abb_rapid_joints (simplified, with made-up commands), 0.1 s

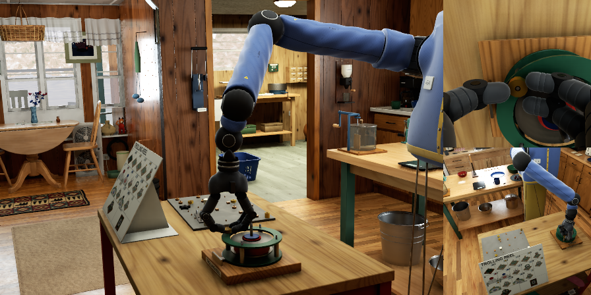R joints 104 5 -127 85 -54 14 -15, 822 73 932, 4 1 -100, -99 -12 -4, 15, tips 0 -19 158, 15 18 160, -15 17 160. Torso joints 798. Base. Camera 1014 1394 1396, -13 -98 -17, -99 14 -3
MoveAbsJ [103.7,4.9,-127.3,85.5,-54.1,13.8,-15.4], v10, fine, tool0;
g_MoveTo 14.8;
Set_thumb [0.0,-19.5,158.4];
Set_index [15.2,18.4,160.0];
Set_middle [-15.2,17.3,159.6];
Set_torso [797.6];
Set_base [0.0,0.0,0.0];

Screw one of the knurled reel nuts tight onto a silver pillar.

MoveAbsJ [106.4,3.7,-132.1,86.8,-47.6,16.5,-39.5], v200, fine, tool0;
g_MoveTo 11.2;
Set_thumb [0.0,-18.2,157.8];
Set_index [15.2,13.3,160.0];
Set_middle [-15.2,13.3,159.6];
Set_torso [796.7];
Set_base [-0.1,0.0,0.0];
